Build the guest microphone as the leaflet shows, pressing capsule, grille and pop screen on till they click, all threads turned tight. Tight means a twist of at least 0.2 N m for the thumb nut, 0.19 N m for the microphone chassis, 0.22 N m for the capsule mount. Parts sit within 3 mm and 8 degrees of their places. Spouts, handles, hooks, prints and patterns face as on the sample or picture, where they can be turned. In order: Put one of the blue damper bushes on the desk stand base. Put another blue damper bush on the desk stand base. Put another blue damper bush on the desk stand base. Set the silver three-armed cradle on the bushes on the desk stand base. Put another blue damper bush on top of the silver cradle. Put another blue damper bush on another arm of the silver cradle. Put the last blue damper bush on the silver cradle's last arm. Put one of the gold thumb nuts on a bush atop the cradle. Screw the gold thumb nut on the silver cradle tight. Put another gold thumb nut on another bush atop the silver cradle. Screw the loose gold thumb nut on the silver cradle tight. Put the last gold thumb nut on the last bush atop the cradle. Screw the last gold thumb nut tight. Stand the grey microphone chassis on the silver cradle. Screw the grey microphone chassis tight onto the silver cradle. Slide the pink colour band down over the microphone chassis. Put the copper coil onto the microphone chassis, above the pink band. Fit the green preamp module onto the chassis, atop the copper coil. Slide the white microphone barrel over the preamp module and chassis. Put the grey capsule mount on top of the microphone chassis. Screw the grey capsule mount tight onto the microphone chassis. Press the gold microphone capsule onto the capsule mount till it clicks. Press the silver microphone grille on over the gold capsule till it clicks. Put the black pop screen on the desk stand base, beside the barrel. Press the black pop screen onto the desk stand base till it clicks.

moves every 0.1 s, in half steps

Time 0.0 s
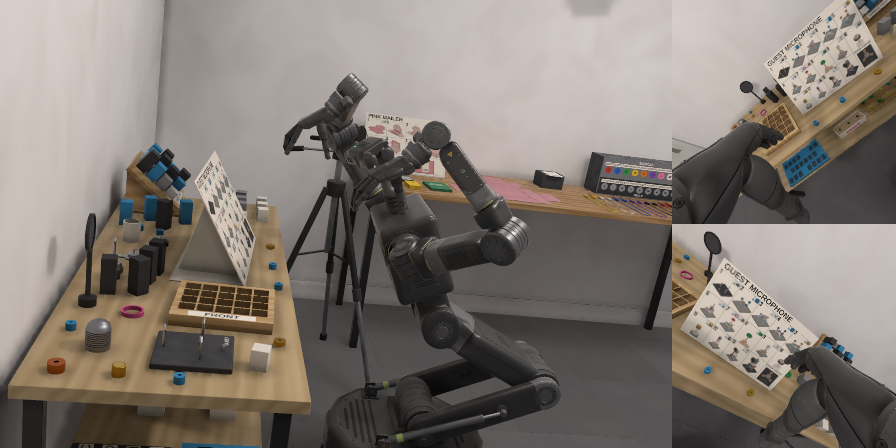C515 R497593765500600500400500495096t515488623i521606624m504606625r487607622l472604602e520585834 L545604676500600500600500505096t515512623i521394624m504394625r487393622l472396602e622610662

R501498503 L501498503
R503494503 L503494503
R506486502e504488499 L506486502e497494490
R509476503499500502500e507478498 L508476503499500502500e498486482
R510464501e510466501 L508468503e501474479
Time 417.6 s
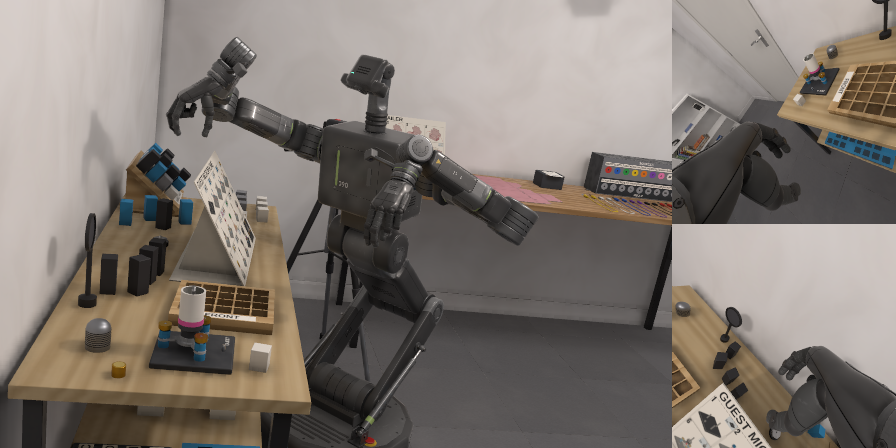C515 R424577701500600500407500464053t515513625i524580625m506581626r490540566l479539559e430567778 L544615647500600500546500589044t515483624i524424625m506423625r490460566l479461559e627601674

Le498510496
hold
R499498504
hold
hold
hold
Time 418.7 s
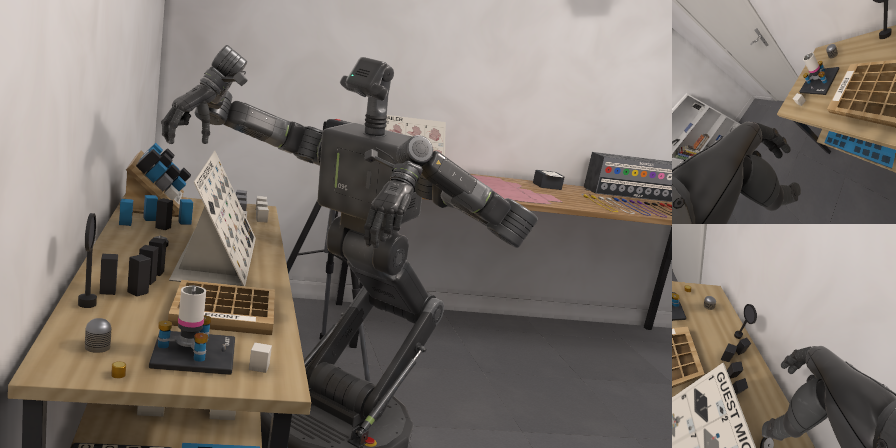C515 R420585708500600500422500437085t515497625i524597626m507597626r490540566l479539559e422574792 L544616648500600500546500589044t515483624i524424625m506423625r490460566l479461559e626602673

R462572577500428500500
R463572578500430500500
R463574578500430500500
R463572578500430500500
R462574577500428500500
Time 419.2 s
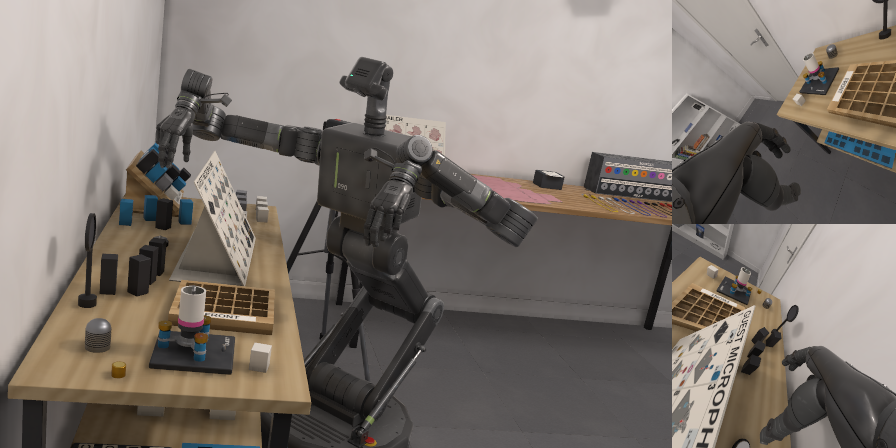C515 R410605728500600500475500403093t515493625i524601625m506601626r490540566l479539559e417591821 L544616648500600500546500589044t515483624i524424625m506423625r490460566l479461559e626602673

R463574575500428500500
R465576572500430500500
R467584566500428500500
R474592553500430500500
R482600537502444501500
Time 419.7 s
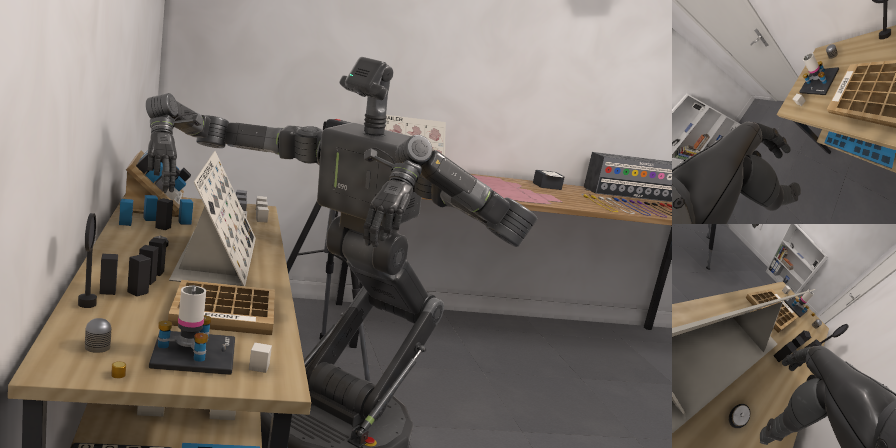C515 R402626745501600500536499407093t515493625i524601625m506601626r490540566l479539559e419600834 L544615648500600500546500589044t515483624i524424625m506423625r490460566l479461559e626602673

R490608523502458501500
R497608510500476500500
R500600503e504520505
R502582501
R502560501
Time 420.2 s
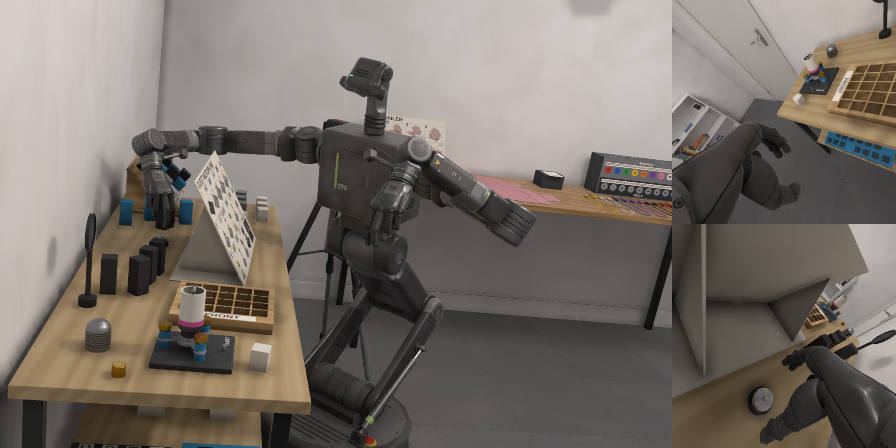C515 R400651748501600500554499416093t515493625i524601626m506601626r490540566l479539559e420606834 L544616648500600500546500589044t515483624i524424625m506423625r490460566l479461559e626602673

R502538501
R502522501
R502508501
hold
hold
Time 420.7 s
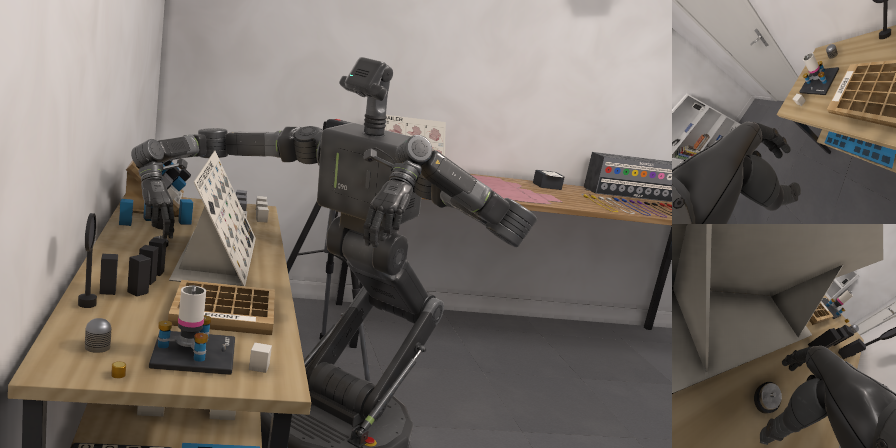C515 R400659748501600500554500416093t515493625i524601626m506601626r490540566l479539559e420608834 L544616648500600500546500589044t515483624i524424625m506423625r490460566l479461559e626602673

hold
hold
hold
R504498498
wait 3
R503512500t500504500i500495500m500495500
R503526500t500510500i500489500m500490500
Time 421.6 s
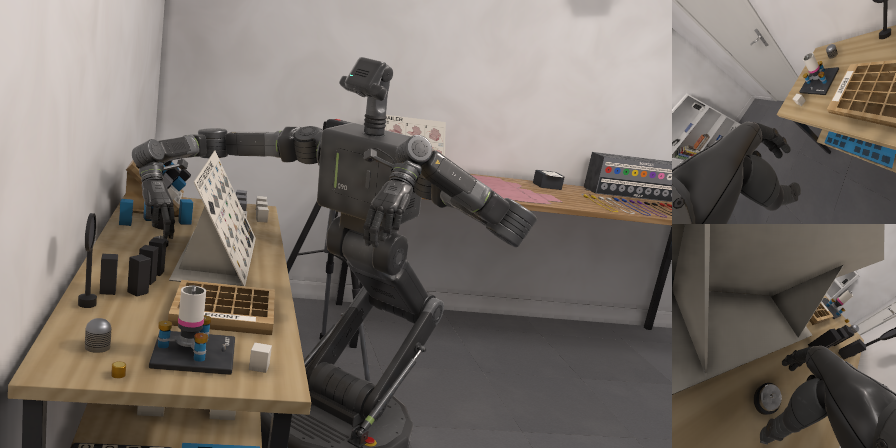C515 R401659748501600500554500416092t515493625i524600626m506601626r490540566l479539559e420608834 L544616648500600500546500589044t515483624i524424625m506423625r490460566l479461559e626602673

R502536501t500510500i500489500m500489500
R500534500t500509500i500490500m500489500
R500526500t500510500i500489500m500488500
R502516501t500510500i500489500m500488500
R502506501t500509500i500489500m500488500
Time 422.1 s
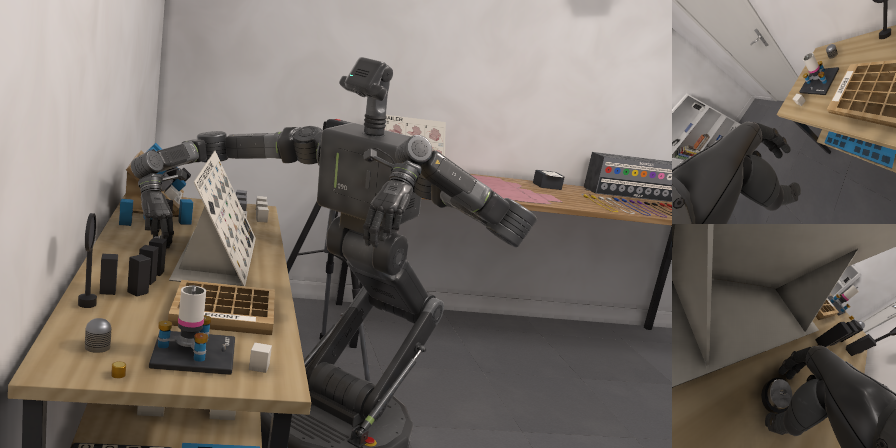C515 R401667747501600500554500416054t515511625i524580626m506580626r490540566l479539559e420611833 L544616648500600500546500589044t515483624i524424625m506423625r490460566l479461559e626602673

Rt500509500i500495500m500494500
Rt500509500i500494500m500494500
Rt500499499i500498499m500499499
Rt501502499i499495499m500497499r500500499
Rt501508498i499494499m500495498r500500497l500500497
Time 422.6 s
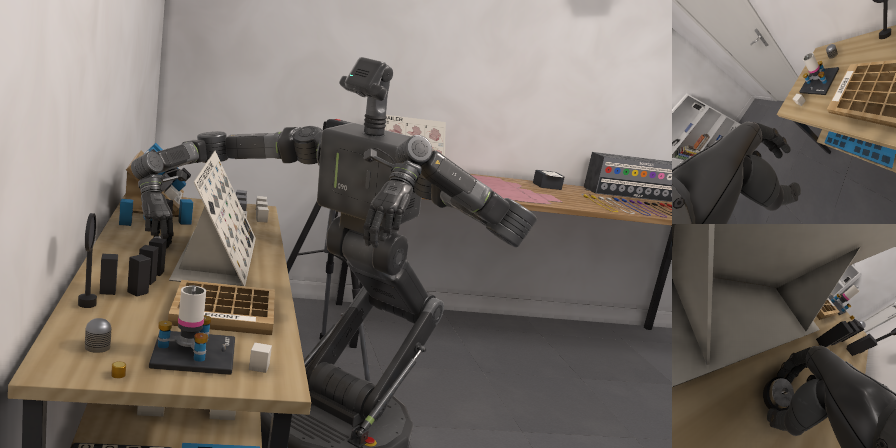C515 R401668747501600500554500416043t515515624i524573625m506573625r490540566l479539559e420611833 L544616648500600500546500589044t515483624i524424625m506423625r490460566l479461559e626602673

R502498501t501512498i499494499m500494498
Rr500500497
Rt501513499i499492499m500493499r500500497l501501498
Rl501501498
Rr500500497l501501498
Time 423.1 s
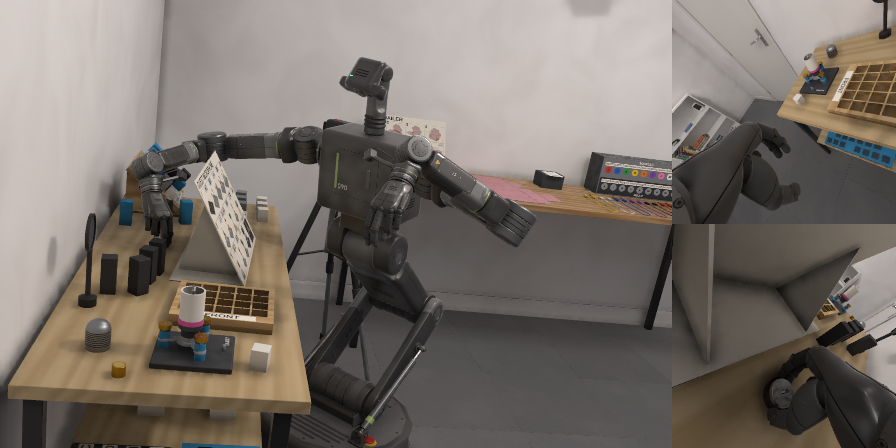C515 R401668747501600500554500416041t515516625i524572626m507571625r490540561l479540555e420611833 L544616648500600500546500589044t515483624i524424625m506423625r490460566l479461559e626602673

Rl500500498
R502496501r500501497l500500498
R502480501
R502458501t500514498i500494499r500501498l500501498
R500428500500498500500
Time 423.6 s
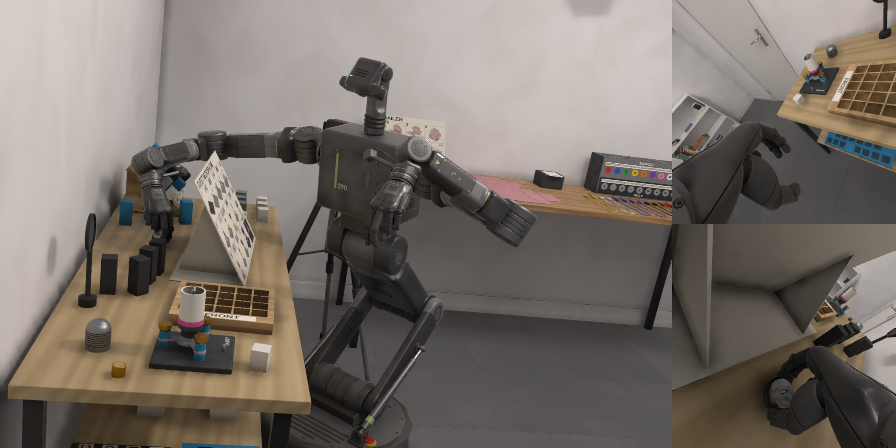C515 R401662748501600500554500416041t515516625i524571626m507571625r490541557l479541552e420610834 L544616648500600500546500589044t515483624i524424625m506423625r490460566l479461559e626602673

R500404500
R503390500500496500500t501514498r499501499l500501499
R507382498500494500500e493464490
R512380494500494500500
R516382489500494500500
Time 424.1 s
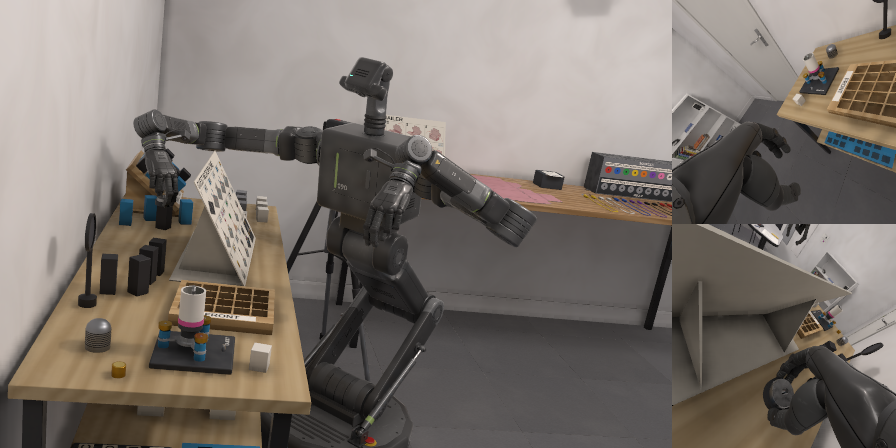C515 R402634747500600500558500418041t514516625i524571626m507571625r490542556l478542551e419603832 L544616648500600500546500589044t515483624i524424625m506423625r490460566l479461559e626602673

R525388481500494500500
R534392475500494500500
R549406465
R557418458500496500500
R553438460500494500500e496474456
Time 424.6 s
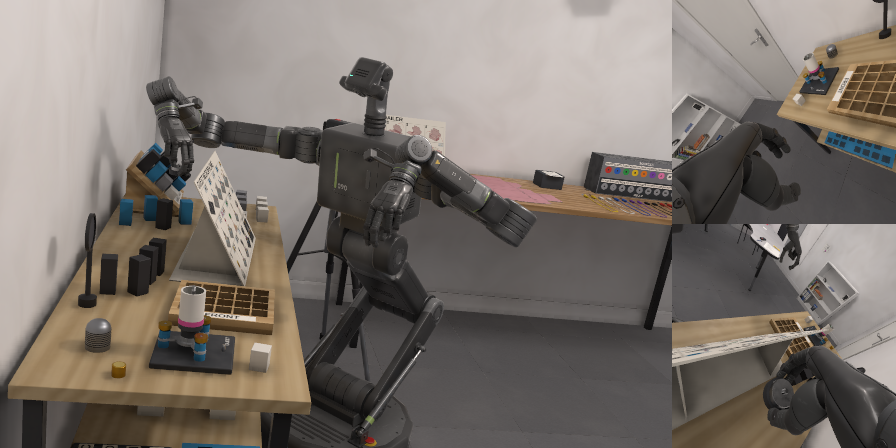C515 R411611739500600500561500421041t515516625i524571626m507571625r490542556l478542551e417596821 L544616648500600500546500589044t515483624i524424625m506423625r490460566l479461559e626602673

R540454470500496500500
R524474485
hold
hold
hold
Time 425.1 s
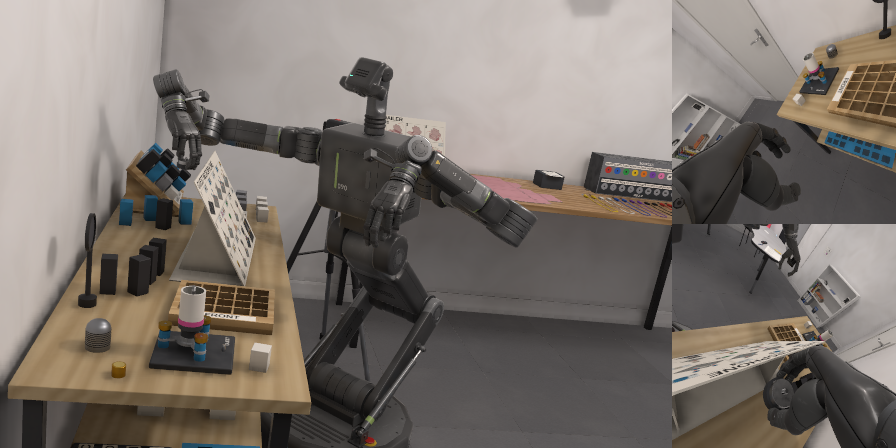C515 R417606735500600500562500422041t515516625i524571626m507571626r490542556l478542551e416593817 L544616648500600500546500589044t515483624i524424625m506423625r490460566l479461559e626602673

hold
hold
R502494501 L503494502
R503480502e503502487 L502480504e496494502
R504462505e506496482 L502462504499500502500e493482502
R502448504499500502500t502514498m499493498r500501500e509484479 L502448504e490474503
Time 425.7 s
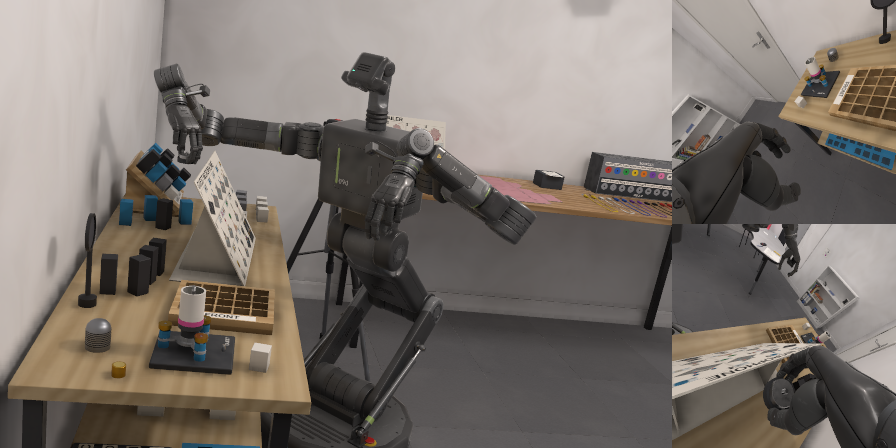C515 R417600735500600500562500422041t515516625i524571626m507571625r490542556l478542551e417593815 L544610648499600500546501589044t515483624i524424625m506423625r490460566l479461559e625600673

R502442504e509476474 L503444502e484472501
R502444501e510470477 L502446501e486466502
R501450498e509466482 L500450500e490464503
R503458500e508468486 L500458500e495466504
R502460501e508468489 L502460501e495468504
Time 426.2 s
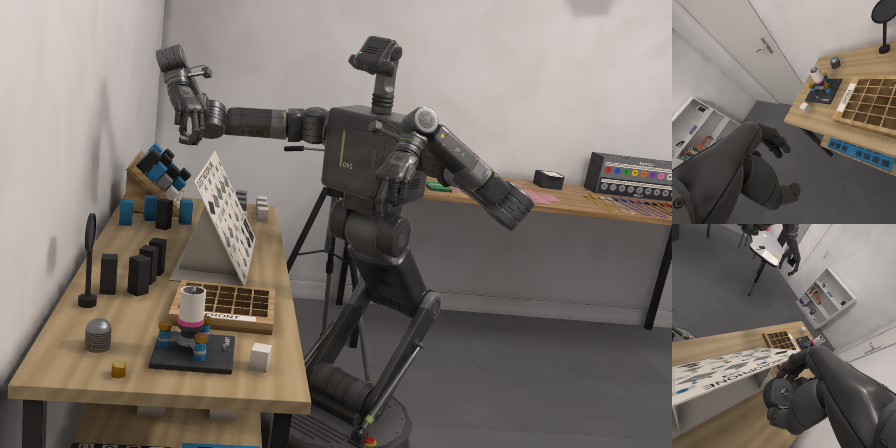C515 R417588735500600500562500422040t515516625i524571626m506571625r490543556l478542551e419586810 L544598648499600500546501589044t515483624i524424625m506423625r490460566l479461559e623592674

R502460501e507468490 L502462501e495468504
R500460503500500500500e508470489 L500462503e493470502
R502462501e508474486 L502462501e492472504
R500470500e510476487 L502468501e494474505
R500482500e508488489 L499482502e496484505
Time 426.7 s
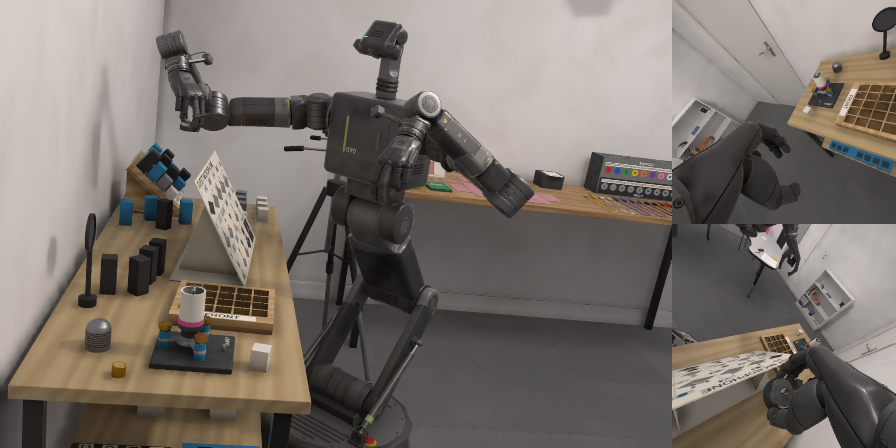C515 R417579735500600500562500422040t515516625i524571626m506571625r490543556l478542551e421578807 L544589648499600500546500589044t515483624i524424625m506423625r490460566l479461559e621584675

Re504500491 L499494502500500500500e496496502
hold
hold
R502494504500500500500 L503494502
hold
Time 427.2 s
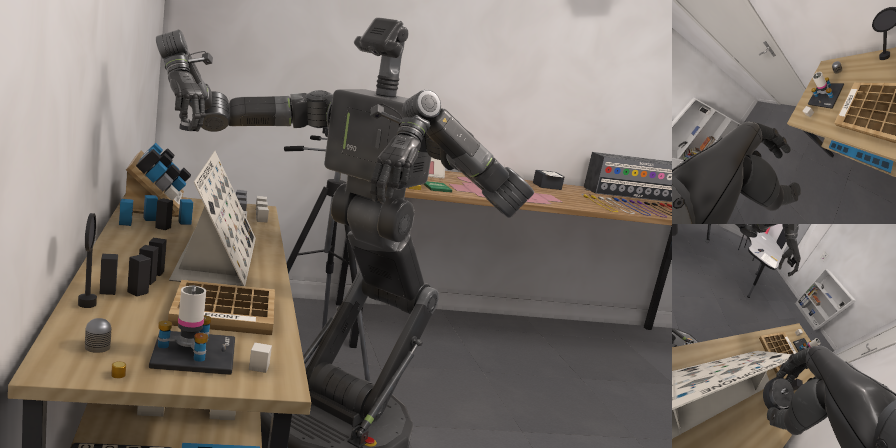C515 R417579735500600500562500422040t515516625i524571626m506571625r490543556l478542551e422579806 L544589648500600500546500589044t515483624i524424625m506423625r490460566l479461559e621584675

B501502499
B504506498
Rt500513498i499493499m500493497 B508511497
B513517495
B518523493
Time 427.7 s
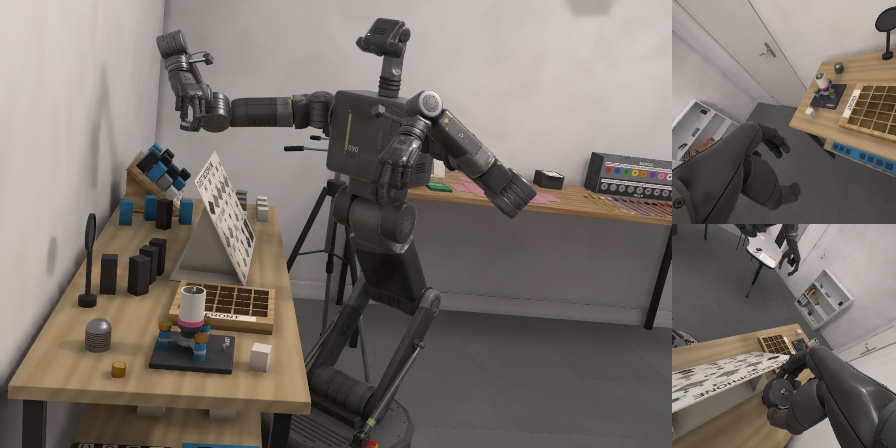C515 R417579732500600500562500421040t515516625i524571626m506571625r490543556l478542551e424579802 L544589644500600499547501588044t515483624i524424625m506423625r490460566l479461559e621584670

B522529491
B525534490
R502498497 B528538489
B532542488
B535546486
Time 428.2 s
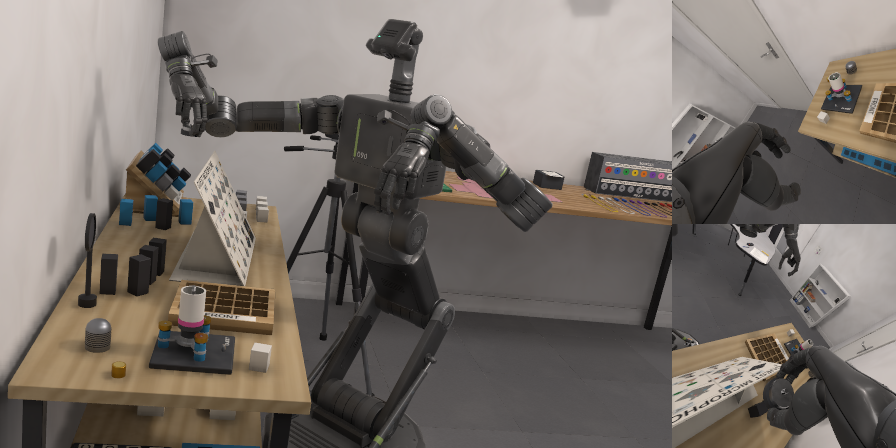C515 R421579714500600500559500419040t515516625i524571626m506571625r490543556l478542551e430579785 L544589621499600500550500587044t515483624i524424625m506423625r490460566l479461559e623584645

B538550485
B540553484
B541554484
B544557483
B545558482
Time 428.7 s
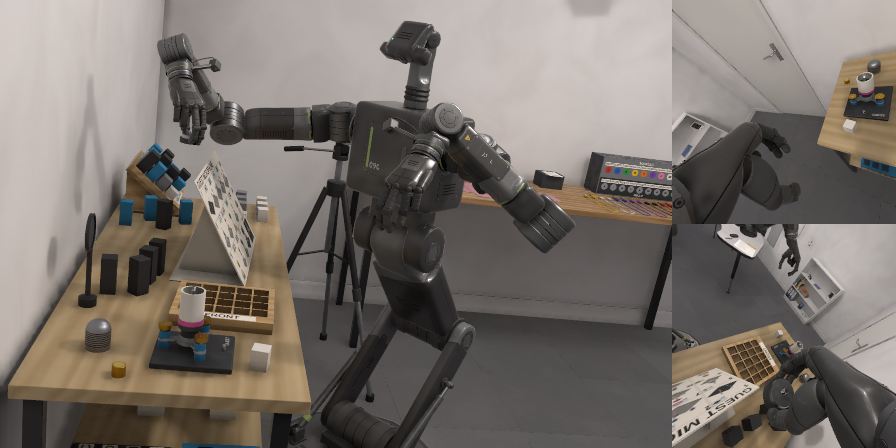C515 R426579685500600500553500415040t515516625i524571626m506571625r490543556l478542551e439579758 L543589584499600500556500583044t515483624i524424625m506423625r490460566l479461559e623584607

B545559482
B546561482
B544559483
B545559482
B544557482
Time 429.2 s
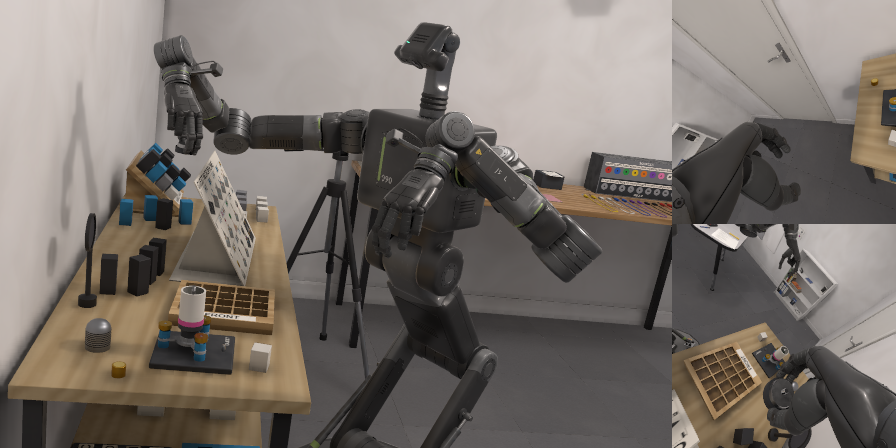C515 R429579655500600500547500412040t515516625i524571626m506571625r490543556l478542551e446579727 L539589546499600500561500579044t515483624i524424625m506423625r490460566l479461559e620584564

B542555483
B539552485
B538550486
B534545487
B532542487
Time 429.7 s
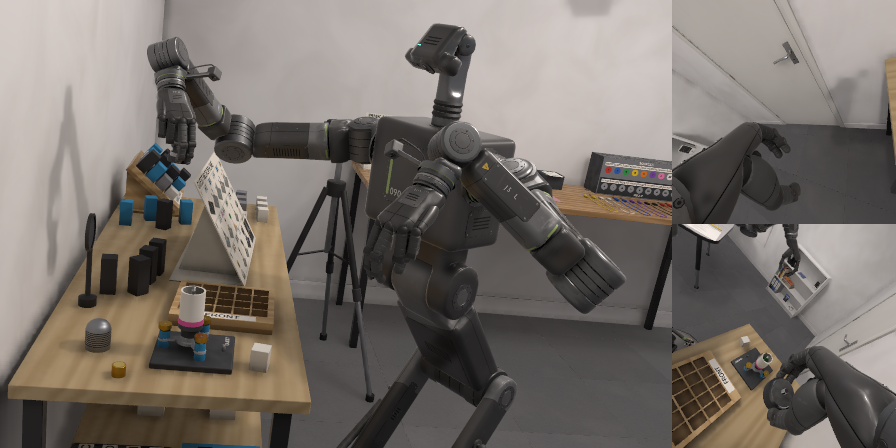C515 R430579629500600500543500410040t515516625i524571626m506571625r490543556l478542551e451579700 L534589515499600500565500576044t515483624i524424625m506423625r490460566l479461559e616584528

B528537488
Rt499514498 B525533490
B521528492
B517522494
B512517495
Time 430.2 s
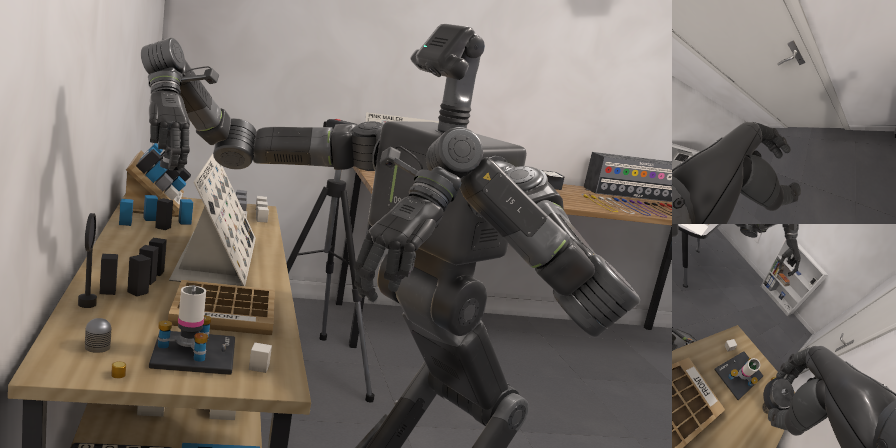C515 R430579615500600500540500408040t514516624i524571626m506571625r490543556l478542551e454579684 L530589497499600500568500574044t515483624i524424625m506423625r490460566l479461559e612584506

B508511496
B503505498
Rt502513498i498494498m501493498
hold
hold
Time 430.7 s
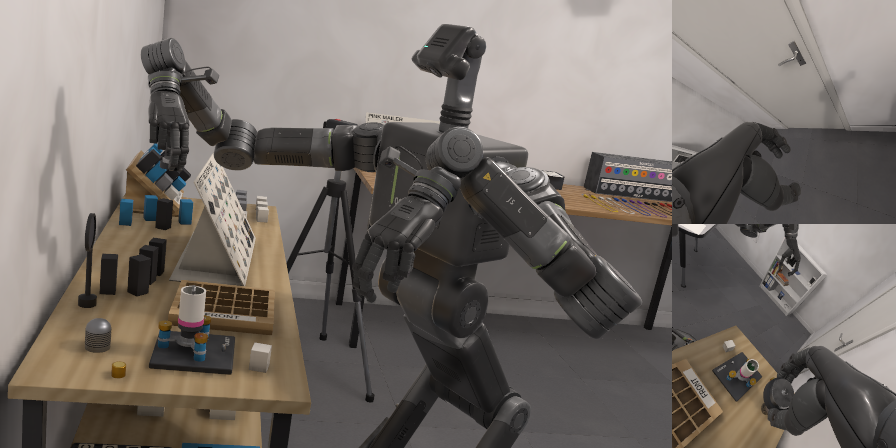C515 R430579614500600500539500408041t514516624i523571625m507571625r490543556l478542551e454579681 L530589496499600500568501573044t515483624i524424625m506423625r490460566l479461559e612584502

hold
hold
hold
hold
hold
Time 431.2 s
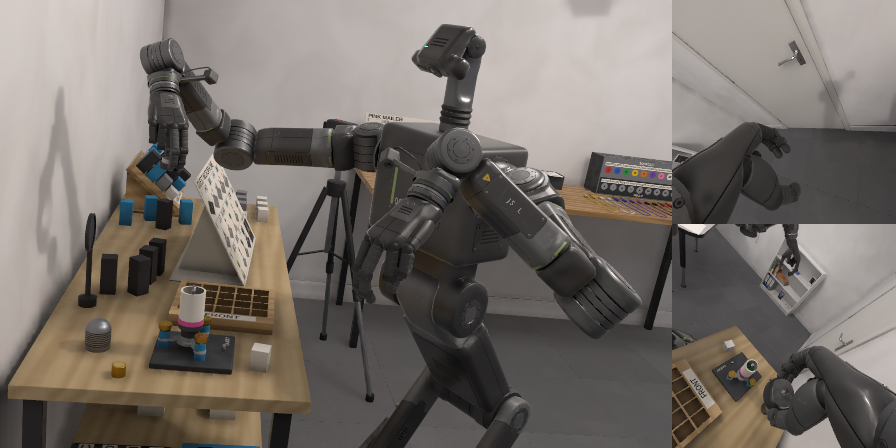C515 R430579613500600500539500408041t514516624i523571625m507571625r490543556l478542551e454579681 L530589496499600500568500573044t515483624i524424625m506423625r490460566l479461559e612584502

hold
hold
R507510494500494500500e500498504
R515524484500488500500e500500504
R524542473500482500500e503514499
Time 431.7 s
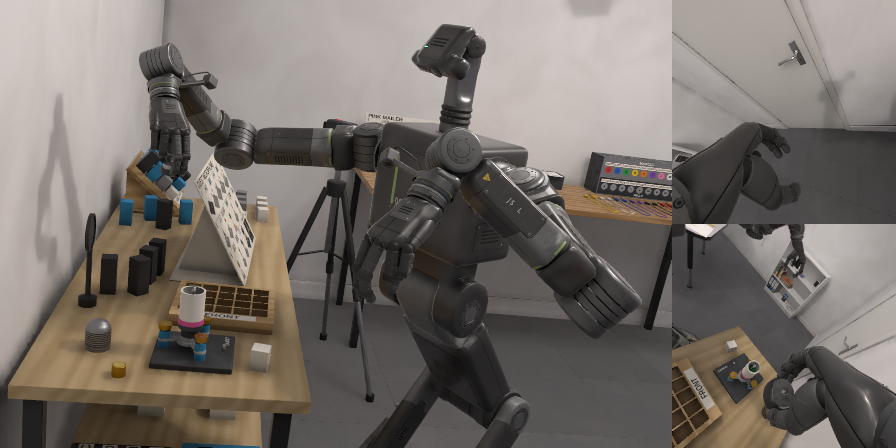C515 R431581612500600500543500410041t514516624i523571625m507571625r490543556l478542551e454578681 L530589496499600500568500573044t515483624i524424625m506423625r490460566l479461559e612584502

R531558465500478500500
R537572457500474500500
R541578452500474500500
R541580452498474499500
R541580452498474499500
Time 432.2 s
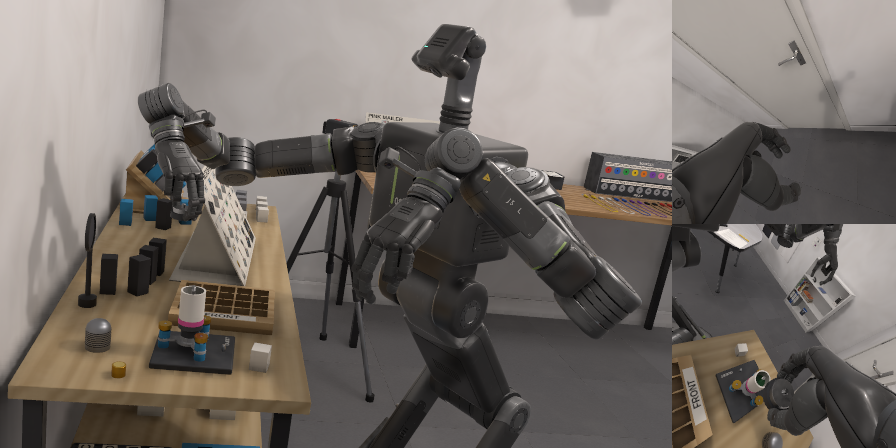C515 R441602599500600500564500423041t514516624i523571625m507571625r490543556l478542551e456588676 L530589496499600500568500573044t515483624i524424625m506423625r490460566l479461559e612584502

R542580450499474502500
R538580453499476502500
R538578455500474500500
R533574461500474500500
R524556473500480500500
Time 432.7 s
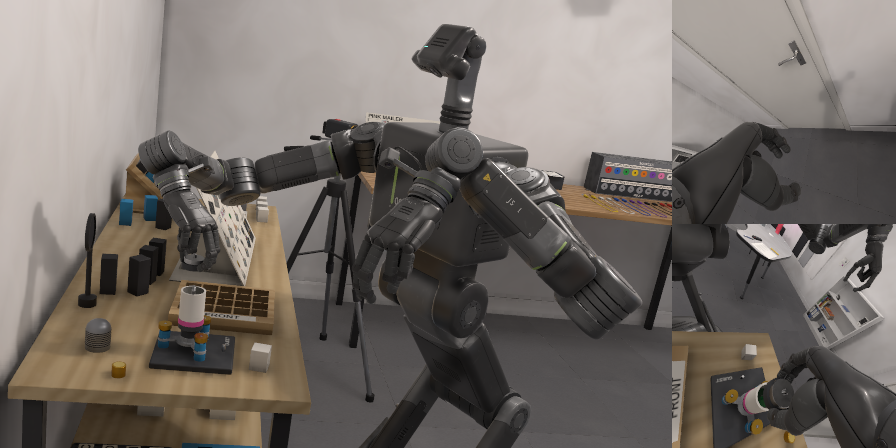C515 R450621588500600500578500438041t514516624i523571625m507571625r490543556l478542551e459597666 L530589496499600500568500573044t515483624i524424625m506423625r490460566l479461559e612584502

R513540488498486499500
R505526498
R501518503
R501508503
hold
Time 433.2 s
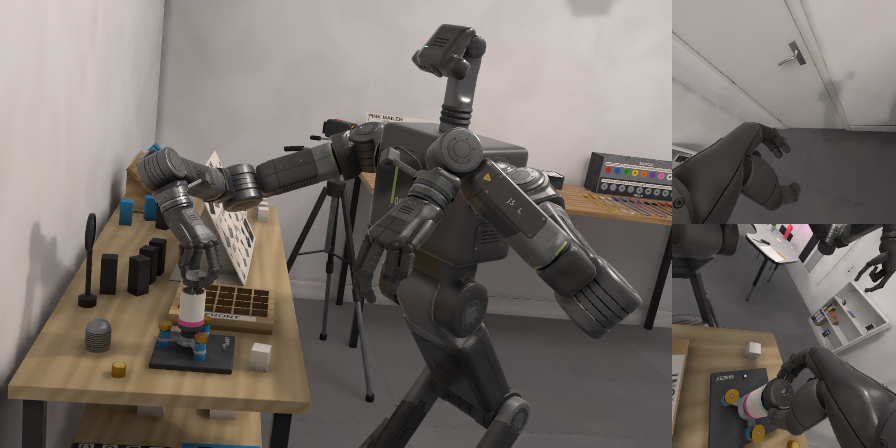C515 R452629586500600500582499443041t514516624i523571625m507571625r490543556l478542551e460600664 L530589496499600500568500573044t515483624i524424625m506423625r490460566l479461559e612584502

hold
hold
R499500502
R499504502
R501510503
R501512503
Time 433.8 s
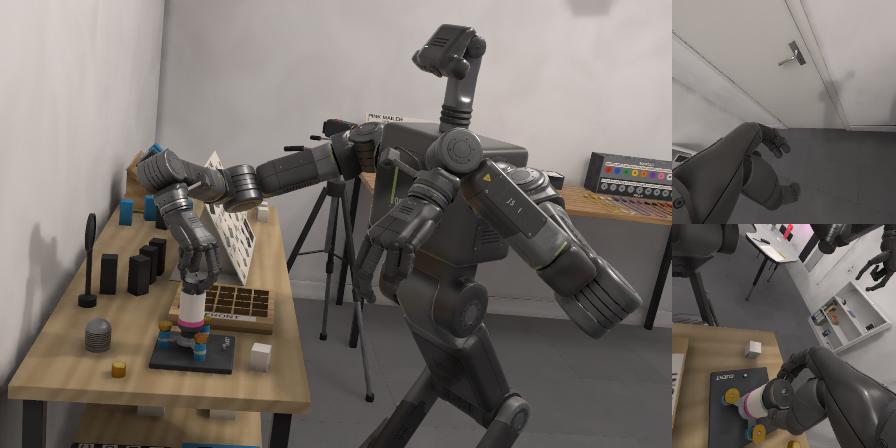C515 R451630586500600500582499443041t514515624i523571625m507571625r490543556l478542551e460601664 L530589496499600500568500573044t515483624i524424625m506423625r490460566l479461559e612584502

R501508503
R501504503502498501500
hold
hold
R501500503t502517497i500493499m499492497
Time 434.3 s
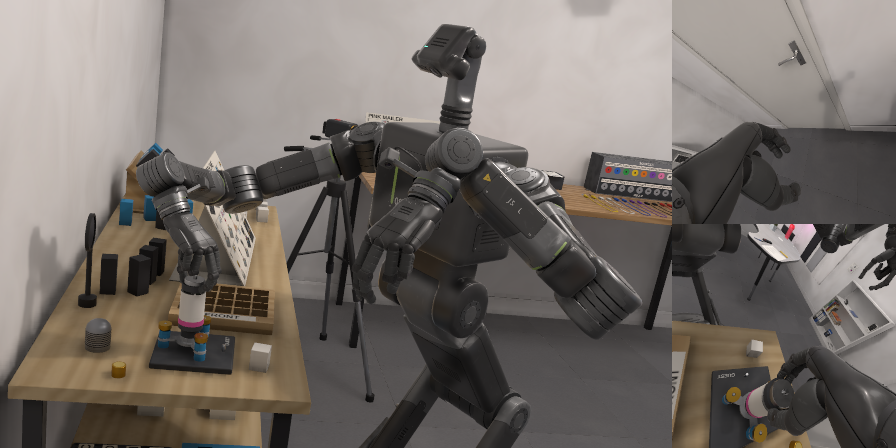C515 R451631586500600500582500443041t514515624i523571625m507571625r490543556l478542551e461601664 L530589496499600500568500573044t515483624i524424625m506423625r490460566l479461559e612584502

R501502503498504499500t503522496i499491498m499490496
R502500501498522499500t503523496i499490498m499489496
R502498501500546500500t503524495i499489498m500488496e503510542
R500500500500574500500i499490498
R500500500500596500500
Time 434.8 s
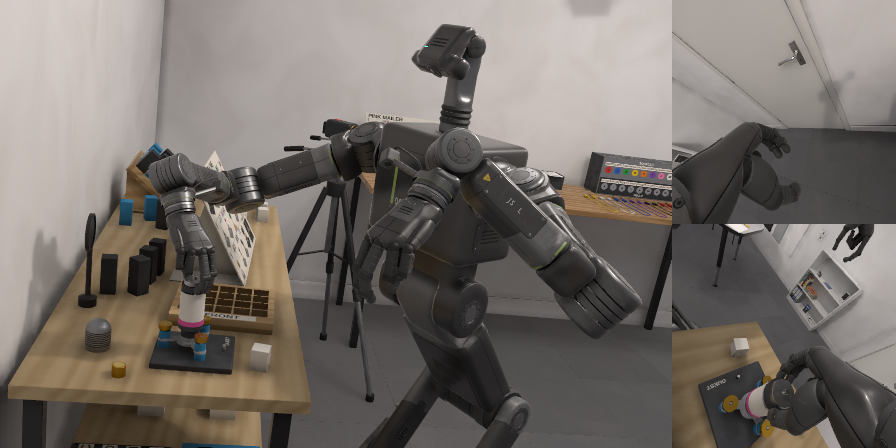C515 R451632586500600500555500416039t515516624i524570625m507570624r490543556l478542551e461603671 L530589496499600500568500573044t515483624i524424625m506423625r490460566l479461559e612584502

R500498500500604500500t502523496
R500500500499604502500
R500500500499602502500t503524495
R499500502500600500500
R499500502500602500500
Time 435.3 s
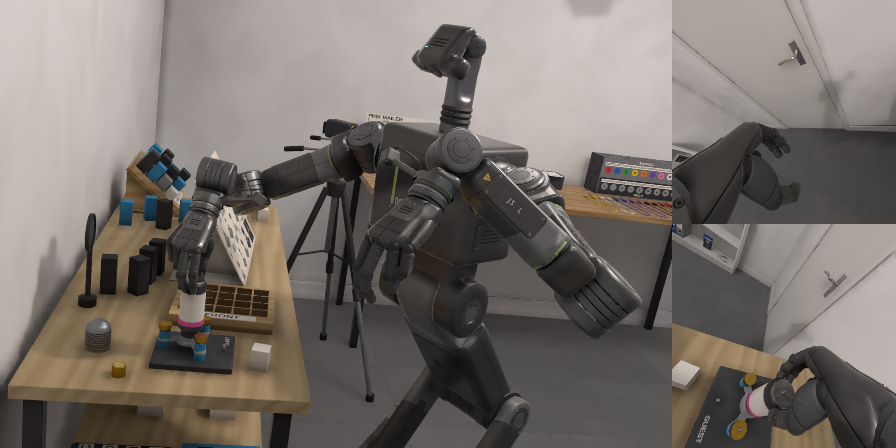C515 R450632586500600501467501405039t514516624i524570625m507570625r490543556l478542551e464607683 L530589496499600500568500573044t515483624i524424625m506423625r490460566l479461559e612584502

R499500502500606500500
R499500502499608502500
R499500502499606502500t505524495m499488496
R499498502500588500500
R501498503502566501500
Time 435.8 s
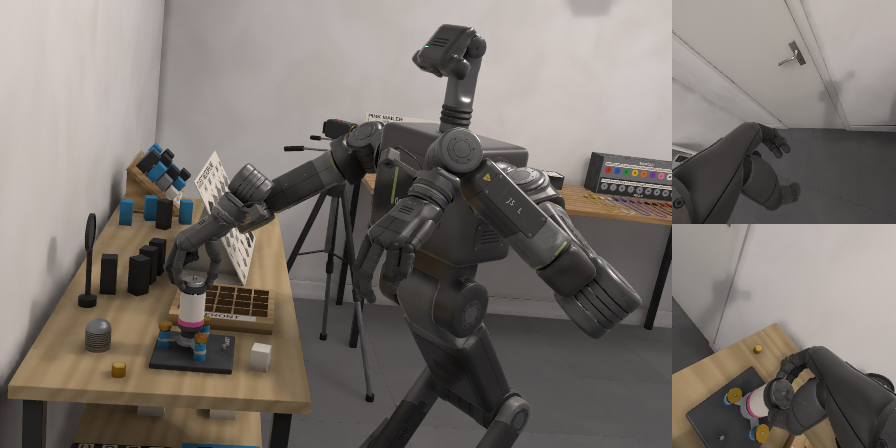C515 R450632586500600499407500463039t514516624i524570625m506570625r490543556l478542551e468614670 L530589496499600500568500573044t515483624i524424625m506423625r490460566l479461559e611584502

R502498501502536501500
R502498501502514501500
hold
hold
R502500501500494500500t503518497i499492498m500491497
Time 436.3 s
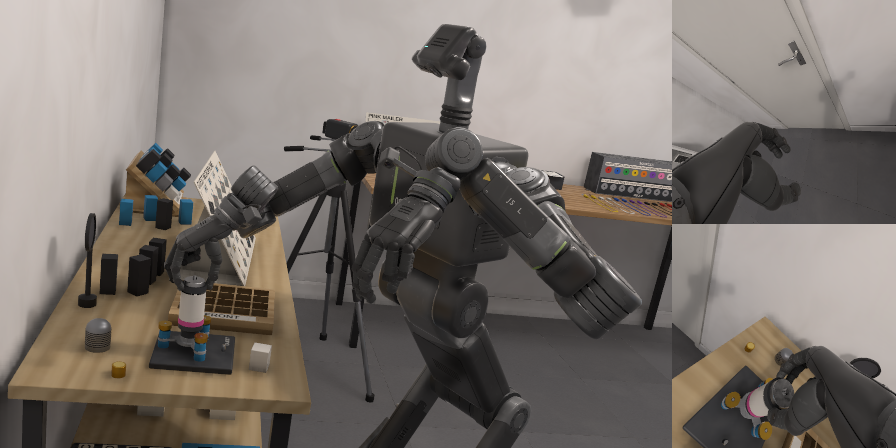C515 R450632586500600500404500474039t515516624i524570625m506570625r490543556l478542551e469615665 L530589496499600500568500573044t515483624i524424625m506423625r490460566l479461559e611584502

R504500501500486500500t501506499i500497499m500497499
R504498501500470500500t500499500i500501500m500501500
R504500501503450499500i500501500m500501500
R504500501503424499500t500498500i500501500m500501500
R503500503500404500500t499498500i500502500m500502500
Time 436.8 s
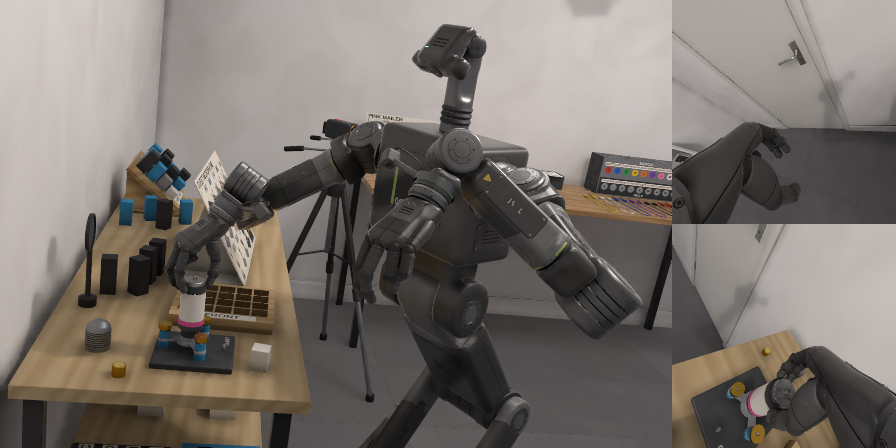C515 R450632586500600501424501435044t515514624i524572625m506573625r490543556l478542551e467613673 L530589495499600500568500573044t515483624i524424625m506423625r490460566l479461559e612584502

R502498505498396499500t499495500i500507500m500506500r500499501l500499501
R502496505498394499500t500497500m500507500r500498504
R501496503498398499500t500501500m501505500l501498505
R499496502498400499500m500501500r500499507l501499503
R500496500498400499500t500503500i499501500l501499506
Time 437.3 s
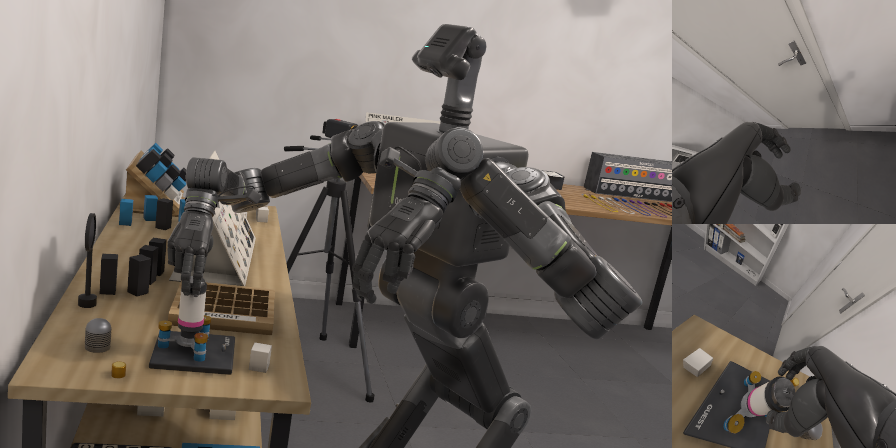C515 R451632586500600501496501400053t515512624i524579625m506580625r490540561l479540555e464606683 L530589496499600500568500573044t515483624i524424625m506423625r490460566l479461559e612584502

R500496500498398499500m500499500r500500504
R502498501500396500500r500500502l500499504
R503498503500394500500
R503498503500392500500r500500501
R503496503498394499500
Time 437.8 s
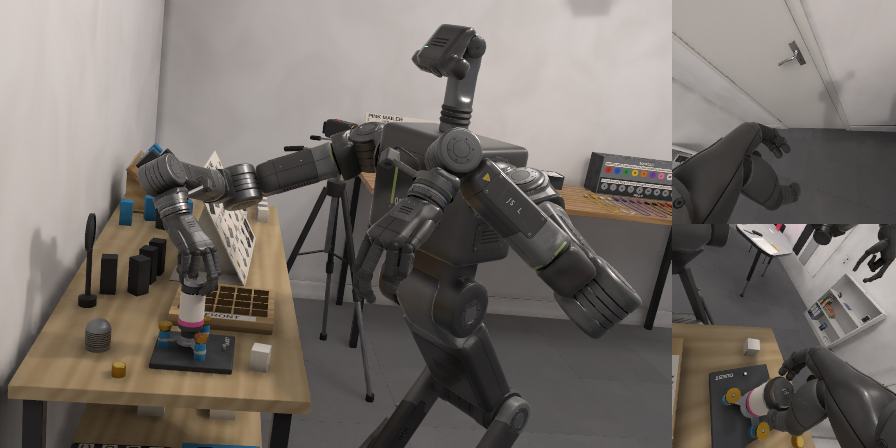C515 R451632586500600500584500445051t515514624i523579625m506580625r490540566l478539560e460601666 L530589496499600500568500573044t515483624i524424625m506423625r490460566l479461559e612584502

R501496503498412499500
R501498503499436502500e498470445
R501498503501464503500
hold
Rt500501500
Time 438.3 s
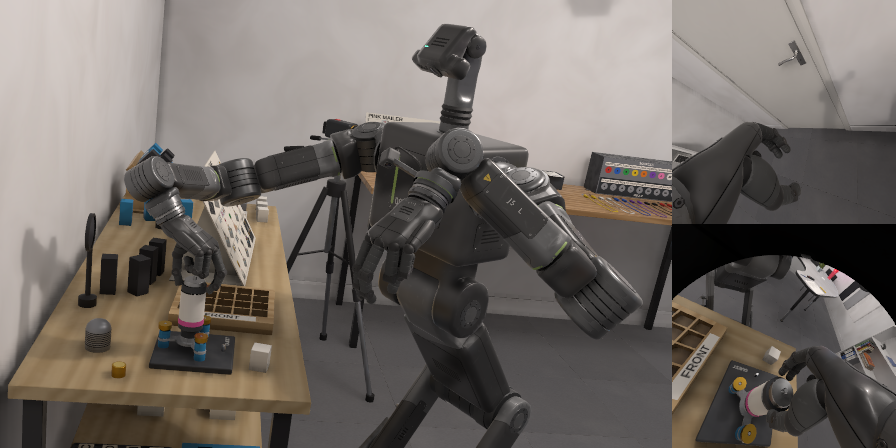C515 R451632586500600500598500482051t515513624i523579625m506580625r490540566l478539560e460595654 L530589496499600500568500573044t515483624i524424625m506423625r490460566l479461559e612584502

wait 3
R501500503
Rt500502500
hold
hold
R501498503500494500500t500501500i500495500m500495500
R501498503498490499500t499500500e496488494
